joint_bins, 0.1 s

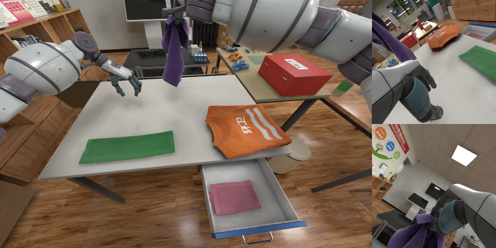R joints 125 39 -83 105 19 -59 76, 910 -35 1256, 73 13 -67, 66 12 74, 3, tips 21 46 154, 29 70 155, 5 69 156. L joints 104 43 -66 72 109 -82 -65, 830 245 952, 0 0 -100, 0 100 0, 52, tips 22 -22 153, 30 -94 154, 6 -94 155. Torso joints 404. Base. Head -6 49. Camera 225 -7 1352, 66 -6 -75, -10 -100 0

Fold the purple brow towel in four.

129 127 127 128 127 127 129 0 128 128 128 128 128 128 128 128 128 128 128 128 128 128 128 128 112 128 128 128 128 128 128 128 128 128 128 128 128 128 128 128
